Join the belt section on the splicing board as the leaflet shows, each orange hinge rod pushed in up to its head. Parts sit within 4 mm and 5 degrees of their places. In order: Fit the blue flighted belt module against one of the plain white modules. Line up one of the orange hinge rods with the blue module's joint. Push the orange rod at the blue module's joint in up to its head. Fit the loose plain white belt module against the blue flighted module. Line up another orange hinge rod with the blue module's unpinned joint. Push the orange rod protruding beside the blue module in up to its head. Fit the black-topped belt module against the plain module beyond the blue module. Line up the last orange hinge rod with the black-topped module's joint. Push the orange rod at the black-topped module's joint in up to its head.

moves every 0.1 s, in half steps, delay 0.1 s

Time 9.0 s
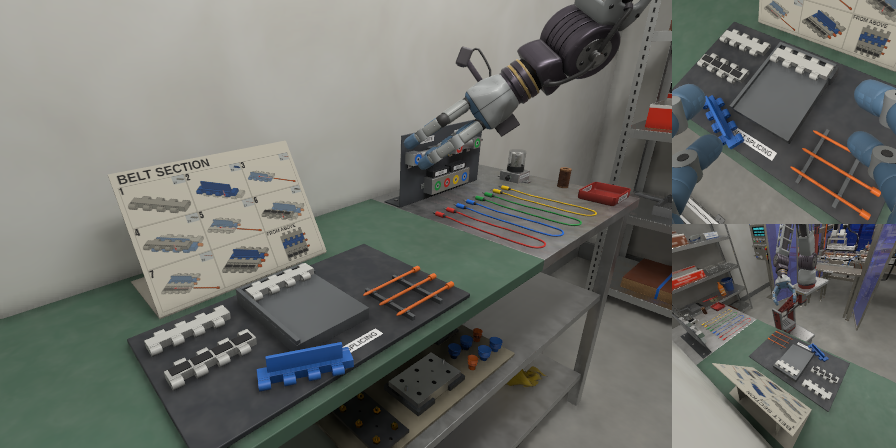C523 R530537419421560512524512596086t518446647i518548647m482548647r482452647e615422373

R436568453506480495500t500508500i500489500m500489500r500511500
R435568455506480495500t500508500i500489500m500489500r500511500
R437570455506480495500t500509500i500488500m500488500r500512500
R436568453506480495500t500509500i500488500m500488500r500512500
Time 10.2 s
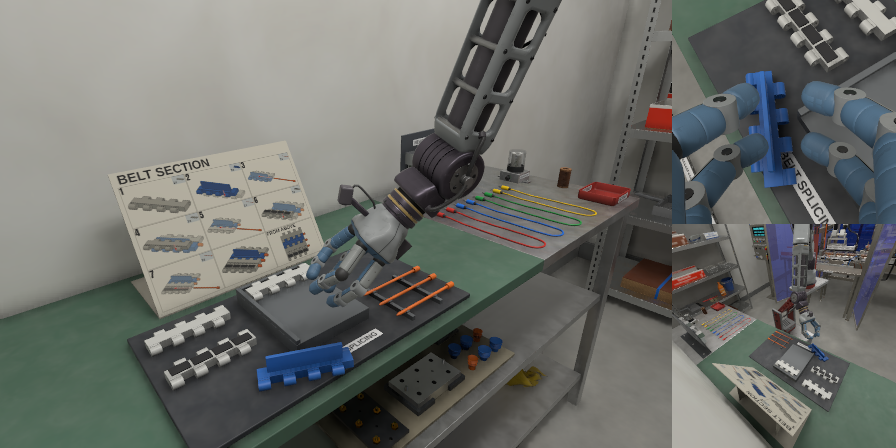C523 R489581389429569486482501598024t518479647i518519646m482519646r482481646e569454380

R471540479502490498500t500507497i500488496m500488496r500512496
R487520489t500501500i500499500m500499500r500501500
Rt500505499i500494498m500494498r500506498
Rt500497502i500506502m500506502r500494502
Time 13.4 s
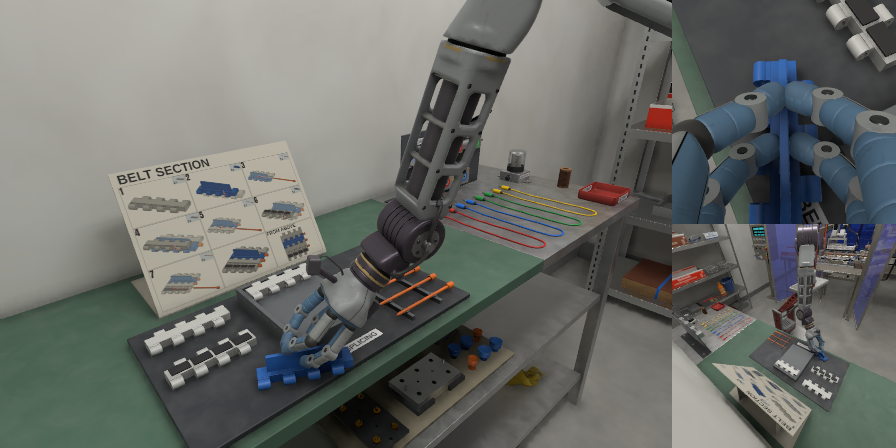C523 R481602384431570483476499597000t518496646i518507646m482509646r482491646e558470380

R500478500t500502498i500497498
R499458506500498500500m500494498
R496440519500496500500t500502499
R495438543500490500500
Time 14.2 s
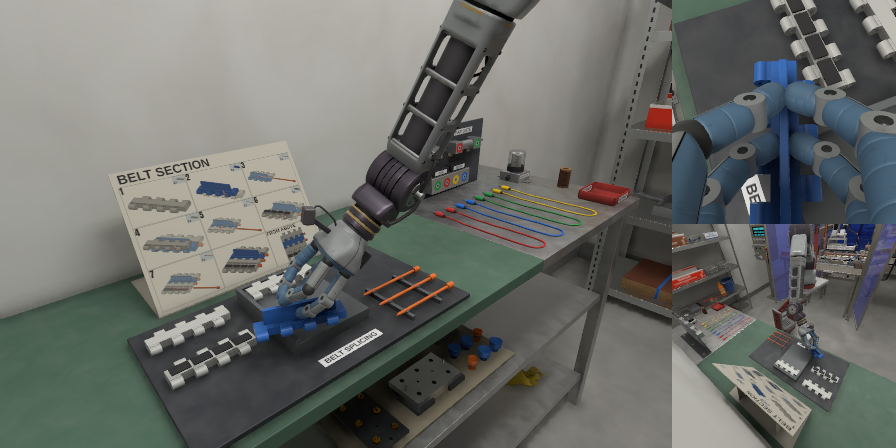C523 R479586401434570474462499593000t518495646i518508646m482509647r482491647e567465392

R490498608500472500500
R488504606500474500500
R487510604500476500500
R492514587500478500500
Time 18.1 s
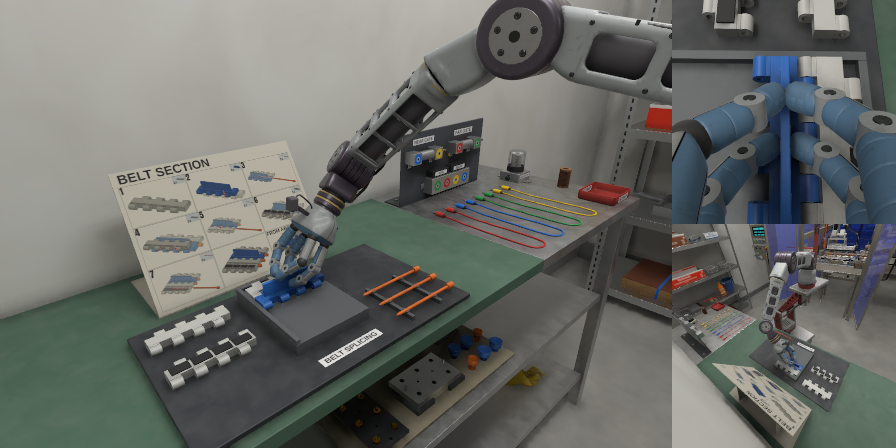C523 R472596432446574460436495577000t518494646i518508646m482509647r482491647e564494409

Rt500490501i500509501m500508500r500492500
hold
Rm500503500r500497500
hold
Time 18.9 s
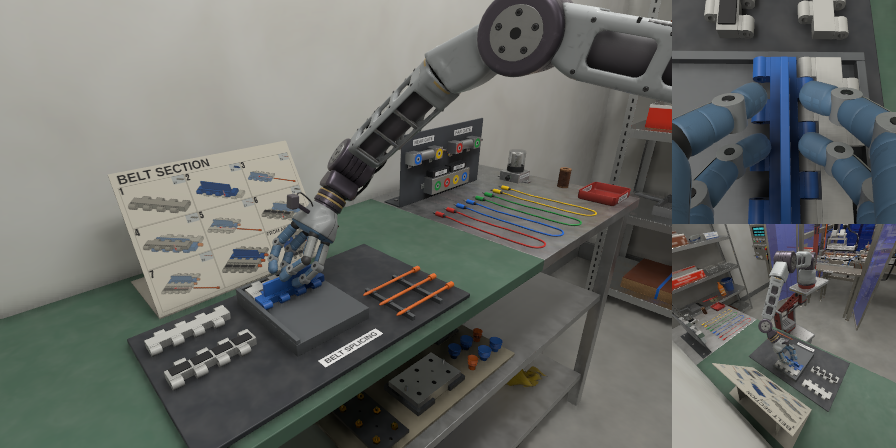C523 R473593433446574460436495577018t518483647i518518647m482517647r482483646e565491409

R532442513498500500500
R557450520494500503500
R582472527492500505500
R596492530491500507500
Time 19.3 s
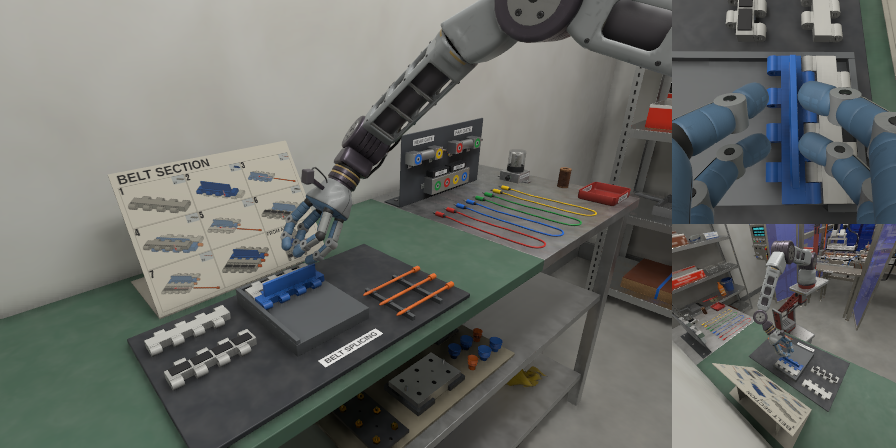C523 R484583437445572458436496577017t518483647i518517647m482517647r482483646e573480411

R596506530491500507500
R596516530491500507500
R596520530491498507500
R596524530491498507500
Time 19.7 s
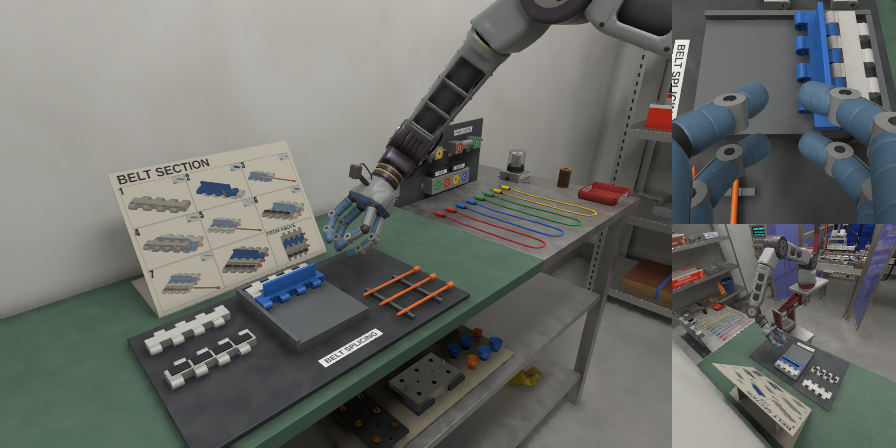C523 R505586443441565453437498577017t518483647i518517647m482517647r482483646e583477420

R594530530491500507500
R590532528491500507500
R584536527493500507500
R563532519494500505500
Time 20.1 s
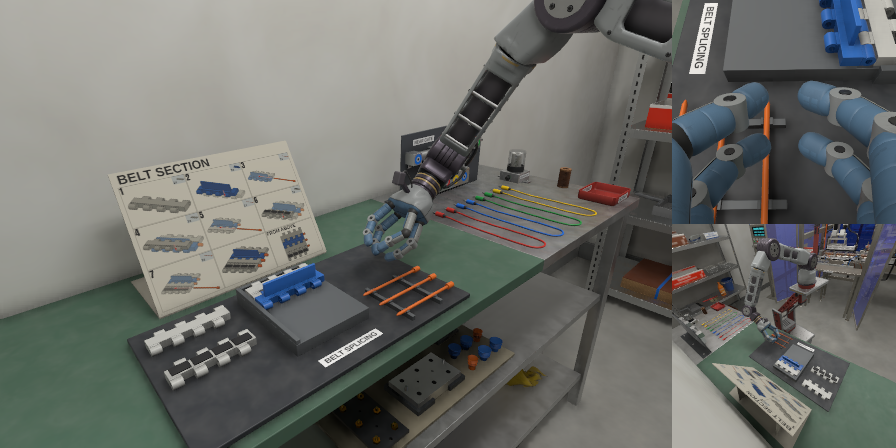C523 R524592448437559449437499577017t518483647i518517647m482517646r482483646e593481429

R540526514496500502500
R519514506
hold
hold
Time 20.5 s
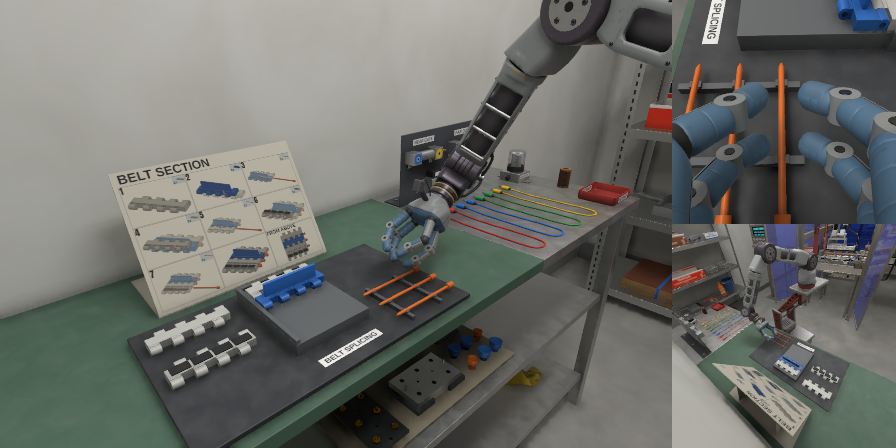C523 R529595450436557448437499577017t518483647i518517647m482517647r482483646e596484432

hold
R493510493
R486522485
R482532482498500498500
R484532484
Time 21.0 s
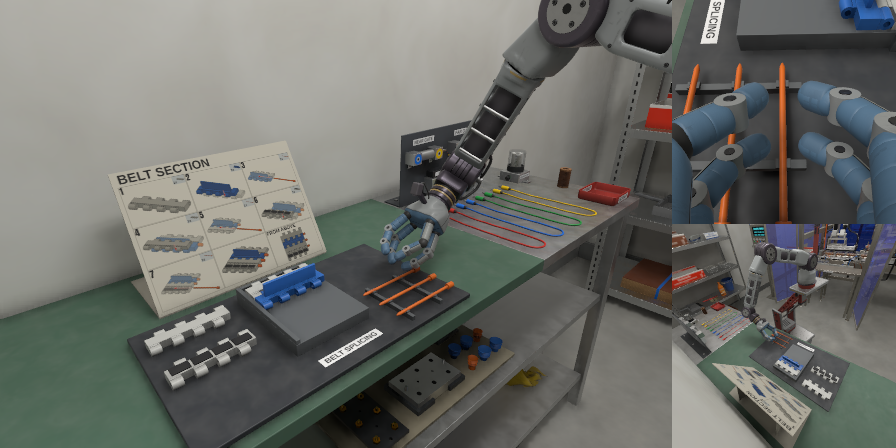C523 R527598448437557448437500577017t518483647i518517647m482517647r482483646e594487431

R489530489
R495524492
R498518496
R498512500
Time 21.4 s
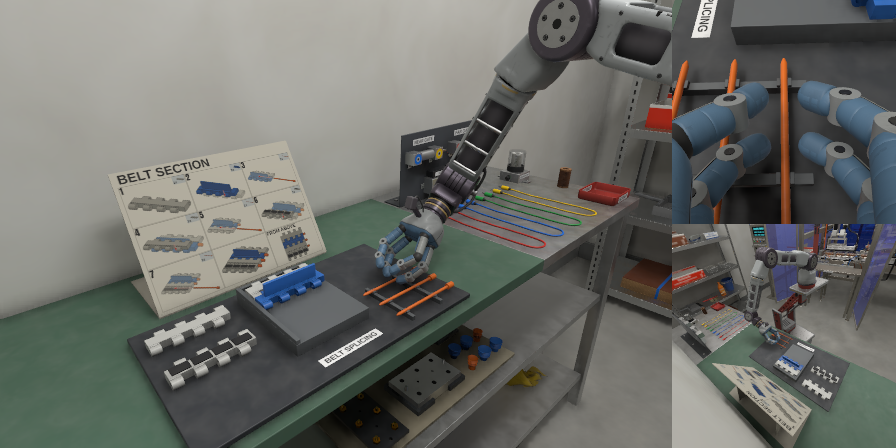C523 R525604446437557448437501577017t518483647i518517647m482517646r482483646e592491432

hold
R500502500
hold
hold
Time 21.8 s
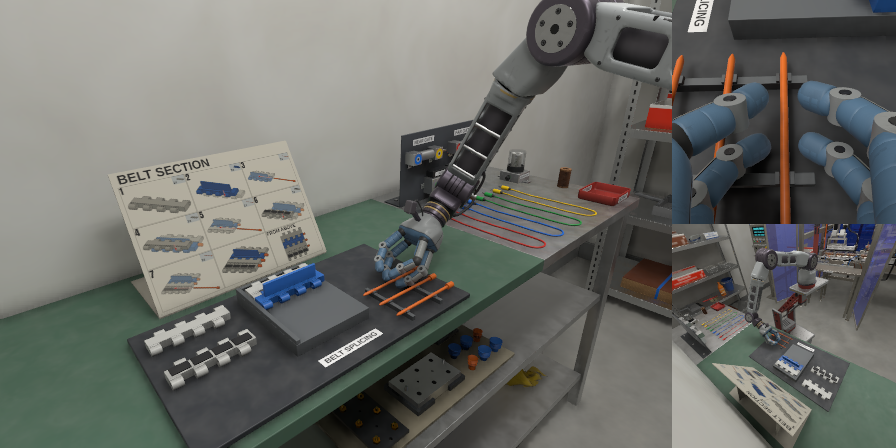C523 R525605446437557448437501577017t518484647i518516647m482517646r482483646e592492432

Rt500502500i500498500m500499500r500501500
Rt500505500i500494500m500495500r500504500
Rt500505500
Rt500505500i500494500m500495500r500505500
Rt500505500i500494500m500495500r500505500
Rt500505500i500494500m500495500r500505500
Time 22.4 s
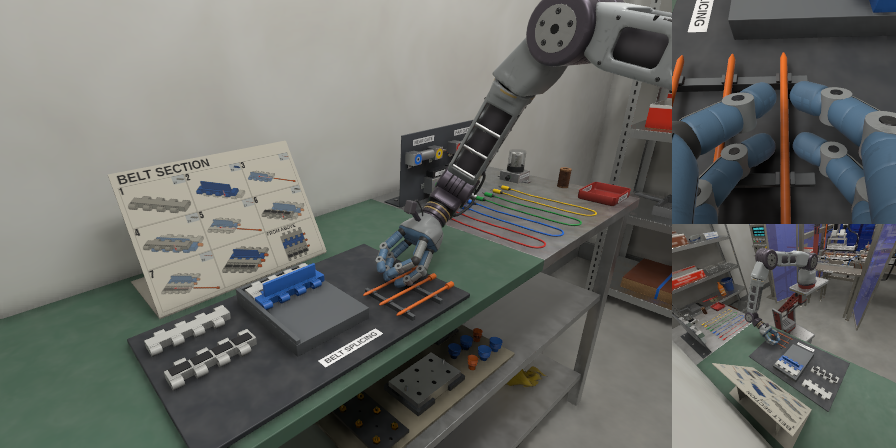C523 R525605446437557448437501577005t518489647i518511647m482512647r482487646e592492432

Rt500505500i500494500m500495500r500505500
Rt500504500m500495500r500505500
Rt500502499i500496498m500496499r500503499
Rt500503497i500494496m500495497r500505497
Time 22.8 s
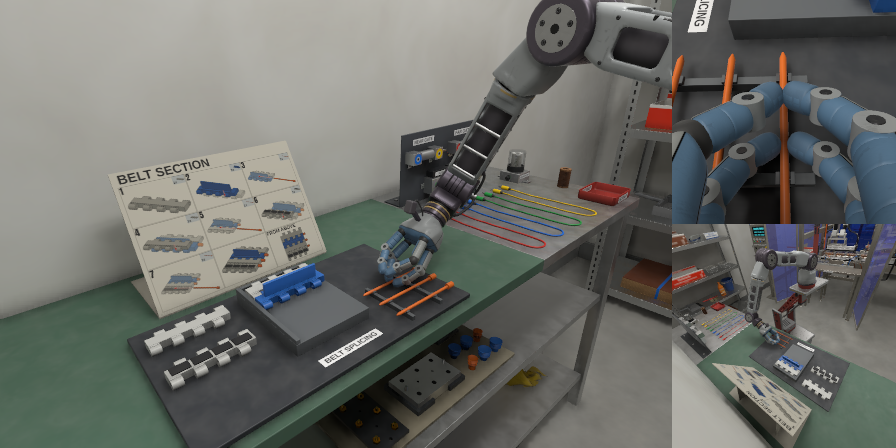C523 R525605446437557448437501577000t518493647i518506647m482509647r482490647e592492432

Rt500503498
Ri500495497
R500498500i500495498
R500488500
R498476502
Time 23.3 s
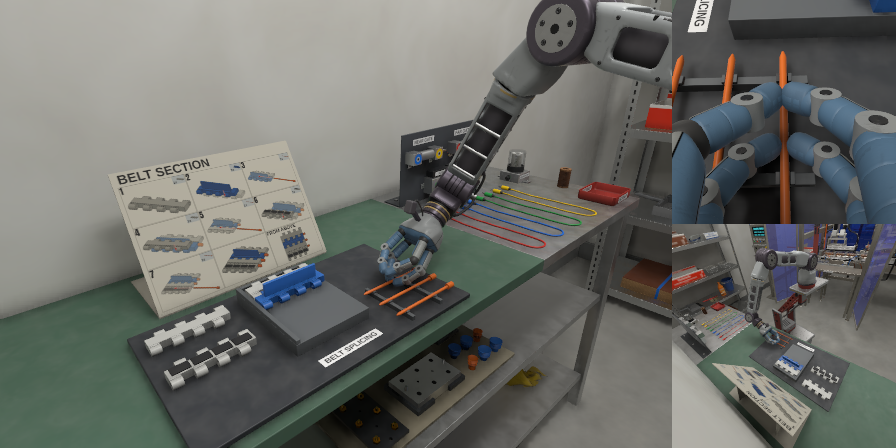C523 R525605446437557448437501577000t518493647i518506646m482509646r482491646e592491432

R481468512
R463470526
R442476541
R431480550
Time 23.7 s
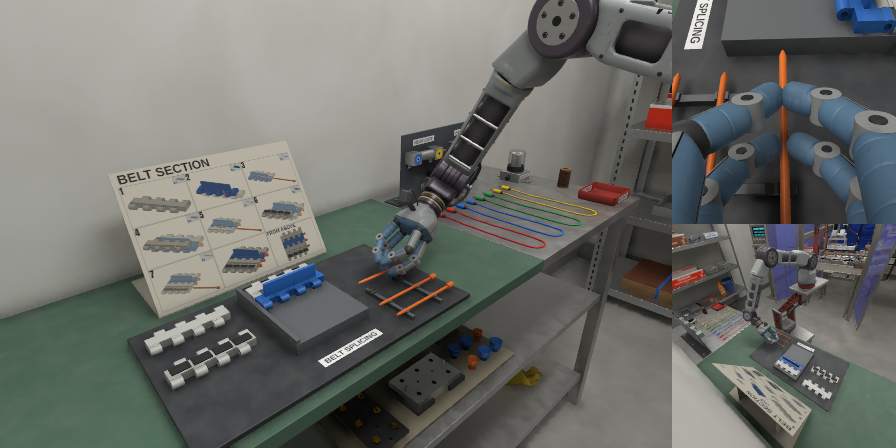C523 R520599450437557448436501577000t518493647i518506646m482509646r482491646e590491431

R427482552502502502500
R433486548i500496498
R446492538
R463496526t500502498
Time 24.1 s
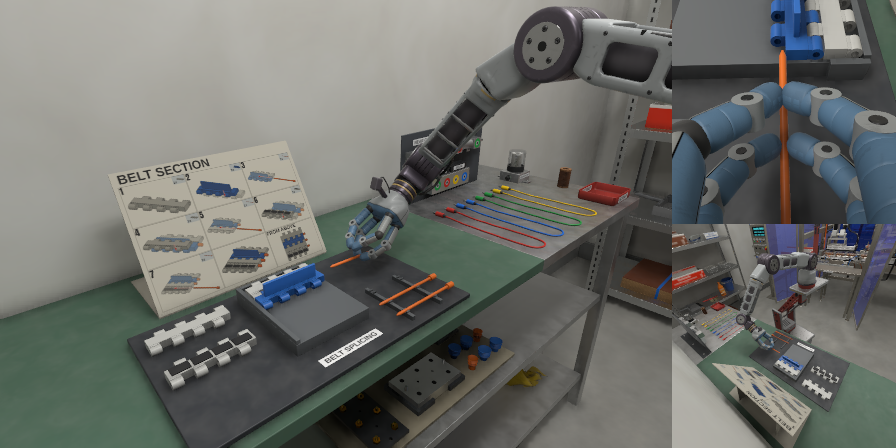C523 R505595460437558448437500578000t518493647i518506646m482509646r482491646e586502431

R481498514
R494498505
hold
hold
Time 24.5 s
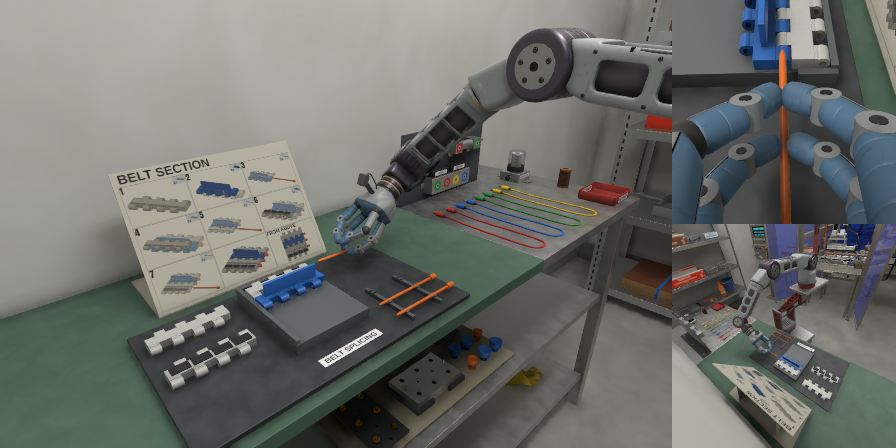C523 R502595463436558449437500578000t518493646i518506646m482509646r482491646e585504431

hold
R500514500500500498500
R498526500502500496500
R496530498
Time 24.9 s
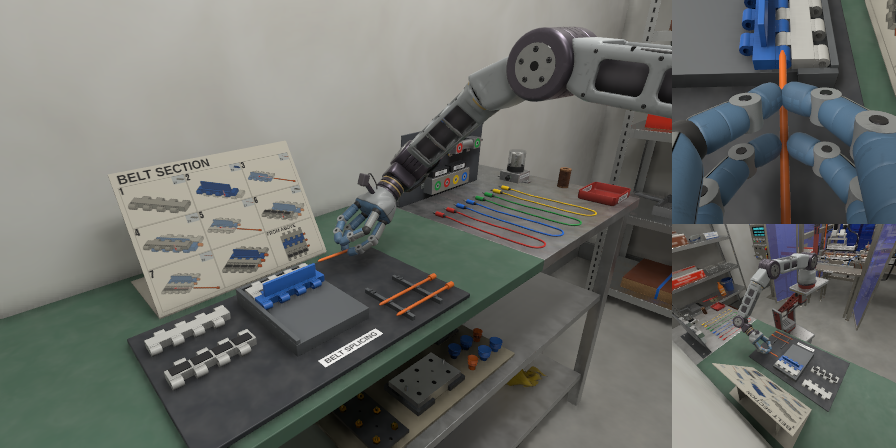C523 R502597463437558449437500578000t518493646i518506646m482509646r482491646e585506431

R494522497502500498500
R491512495
R491504491
R489500491
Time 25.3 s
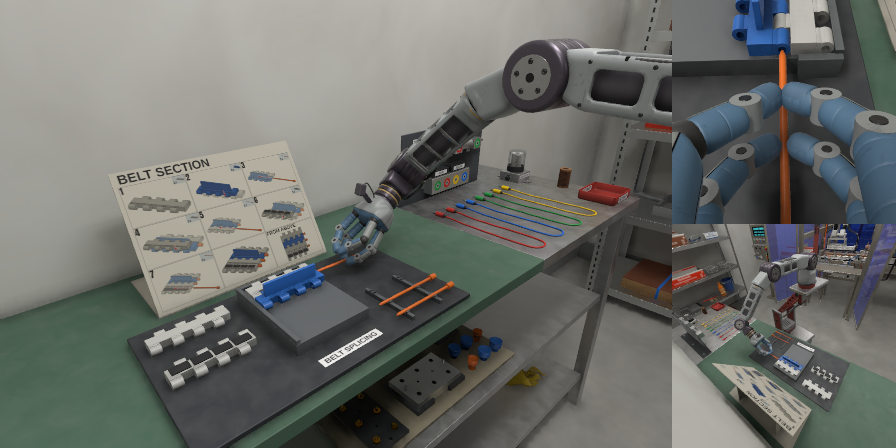C523 R500601462438560449437500578000t518493646i518506646m482509646r482491646e583508430

R489500491
R485500488
R482500486
R480500484
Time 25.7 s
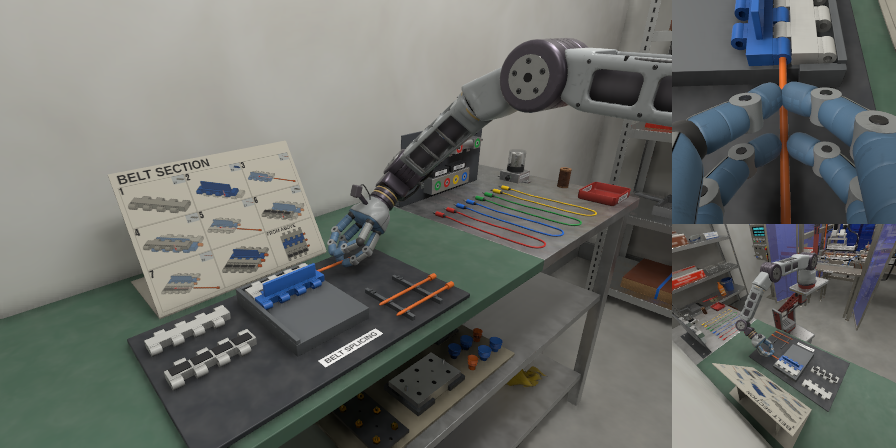C523 R497601459438560449437500578000t518493646i518506646m482509646r482491646e581508429

R480500482
R475500479
R471500475
R471500475
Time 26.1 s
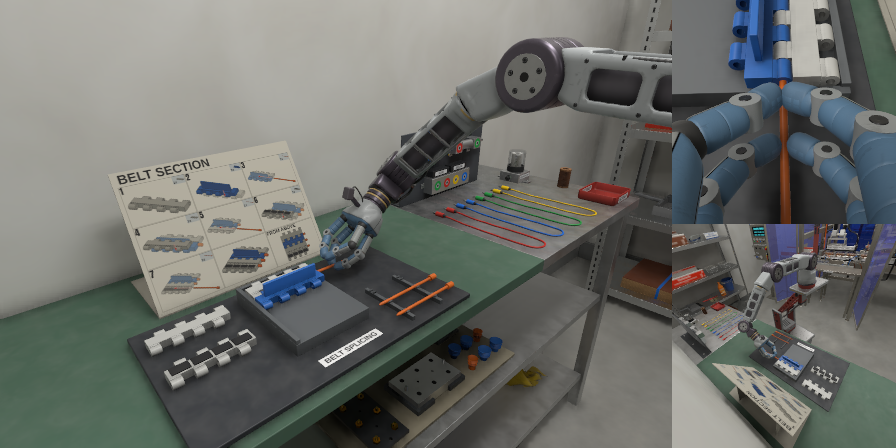C523 R493601456438560449437500578000t518493646i518506646m482509646r482491646e578508426

R473500479
R485500488
hold
hold
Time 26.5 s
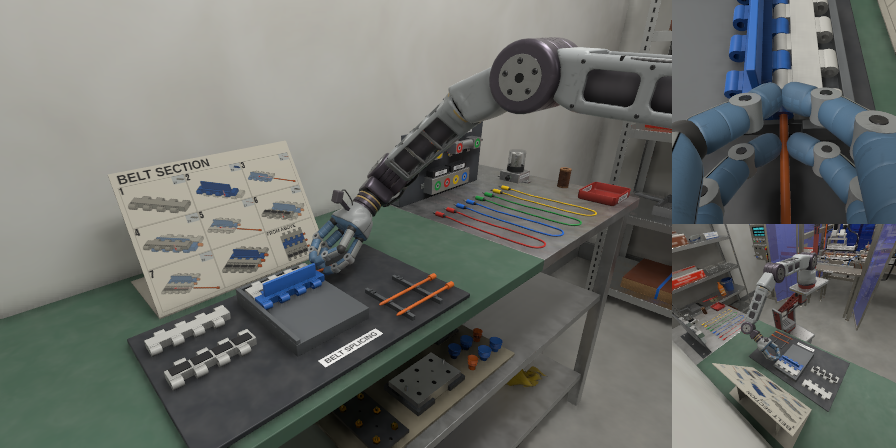C523 R488601452438560449437500578000t518493646i518506646m482509646r482491646e576508425

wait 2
Rt500499500i500500499m500498499r500502499
Rt500494500i500507500m500503500r500497500
Rt500491501i500511501m500506501r500494501
Rm500507500r500494500
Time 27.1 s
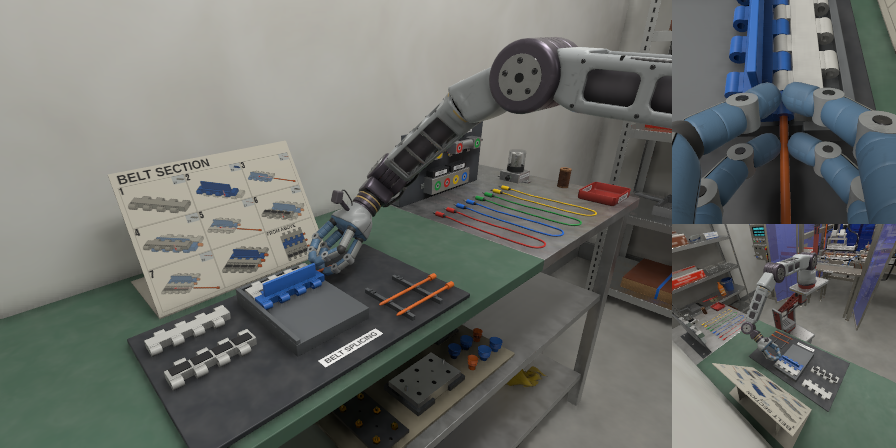C523 R488601452438560449437500578010t518486646i518513646m482512647r482487646e576508425

Rm500505500
Rr500498500
hold
R502498502i500499500
R511486511i500499500
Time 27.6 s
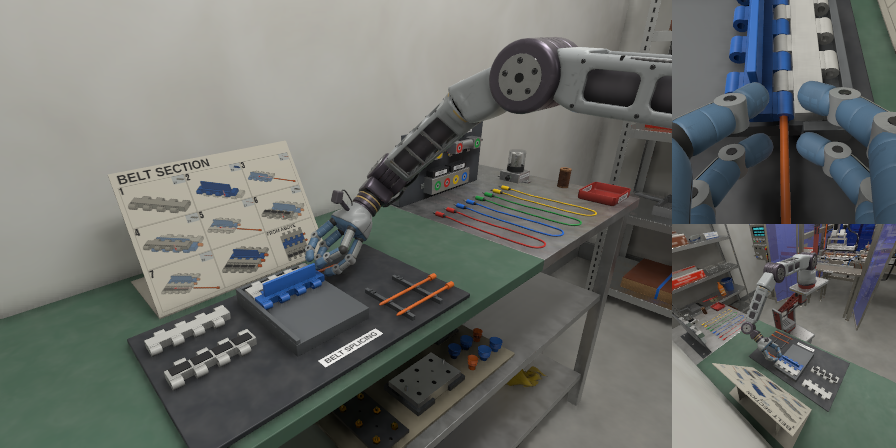C523 R488601452438560449437500578017t518484647i518517647m482516646r482484647e576508425

R527474523t500502500i500497500m500499500r500502500
R553476542t500506500i500494500m500495500r500505500
R571490558
R575506562t500505500i500494500m500495500r500505500
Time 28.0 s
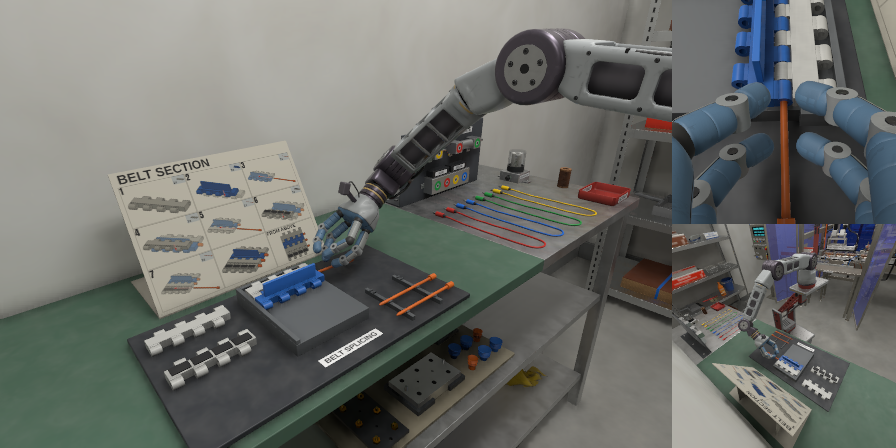C523 R496597458437560450437500578010t518487647i518513647m482514647r482487647e583504429

R562516551t500505500i500494500m500495500r500505500
R533524526t500505500i500494500m500495500r500505500
R500526500t500505500m500495500r500505500
R478516480i500497499m500495500r500505500
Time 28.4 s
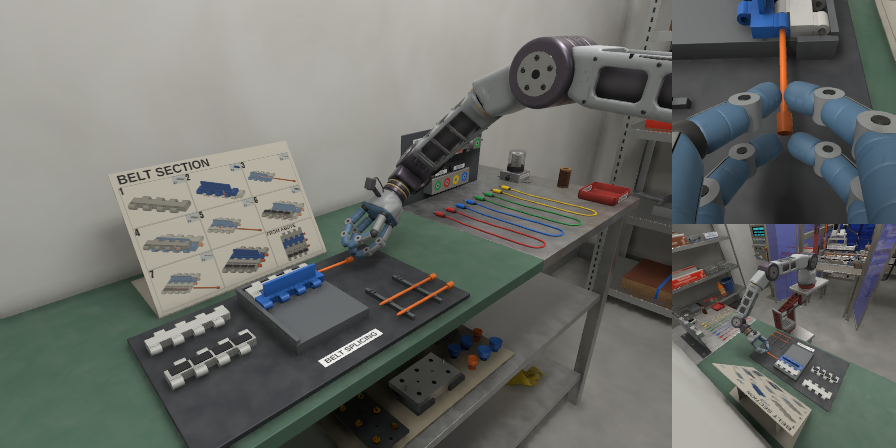C523 R507600467437559449437500578000t518493647i518507647m482508647r482492647e587509433

R469506475t500508496i500487494m500489495r500511495
R460498470t500505497i500492496m500494497r500506497
R454500463t500505498i500492497
R451498457m500495498
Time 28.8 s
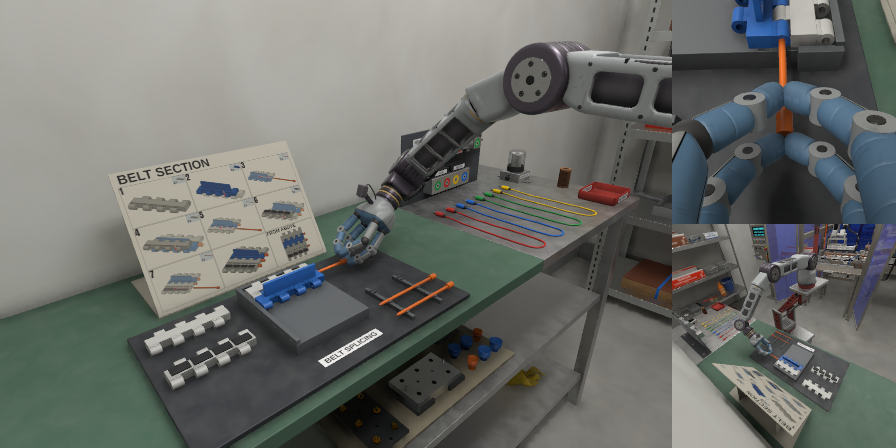C523 R499602461438560449437500578000t518494647i518506647m482506646r482494646e582509429

R453498461
R462498470i500493497m500495498
R473500479t500504498
R484500486
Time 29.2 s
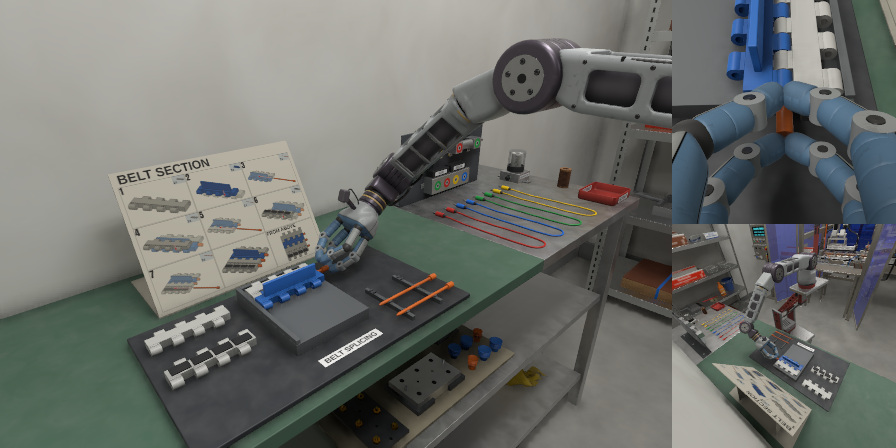C523 R490601453438560449437500578000t518494647i518506647m482506646r482494646e577508425

R489500489i500494497
R493500495m500496498r500504498
Rt500504498
Rt500503498
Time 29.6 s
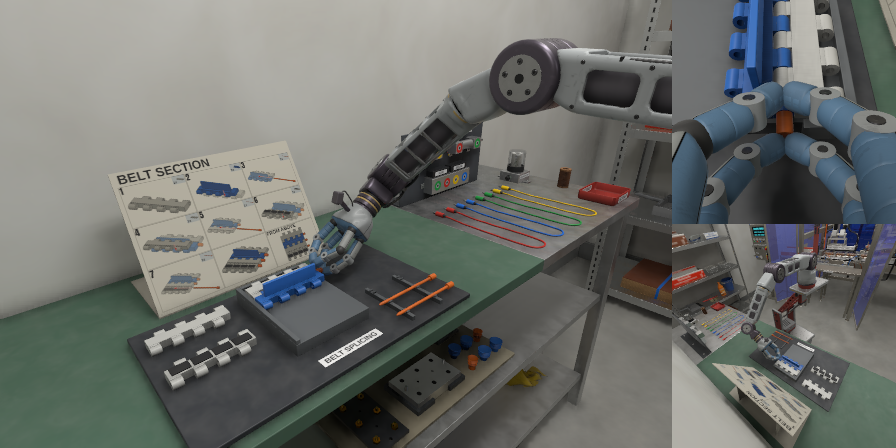C523 R489601452438560450437500578000t518494647i518506647m482506646r482494646e576508425

hold
Ri500495497
R502500502
R509498505t500502499i500496498m500497499r500503499
R513488511t500487504i500512504m500512504r500488504
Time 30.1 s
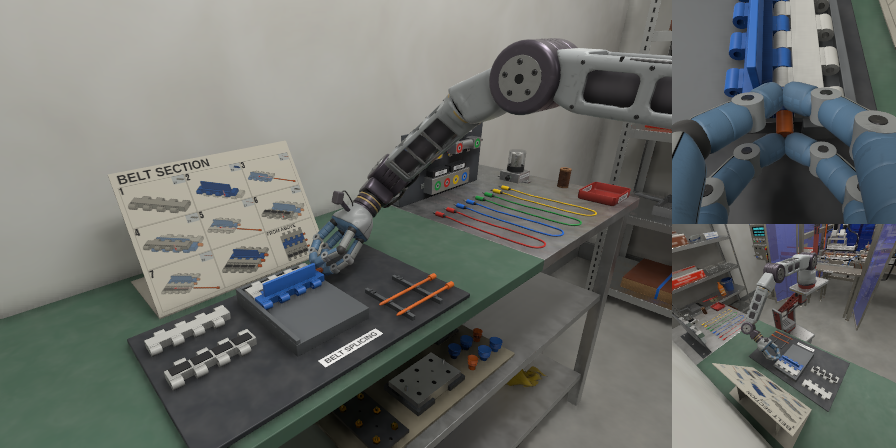C523 R489601452438560449437500578000t518494646i518506646m482507646r482494646e577508425

R516470514t500459506i500543506m500542506r500458506
R513444511t500439501i500562501m500561501r500439501
R509420507t500452497i500554496m500553496r500447496
R502408504t500470494r500468494
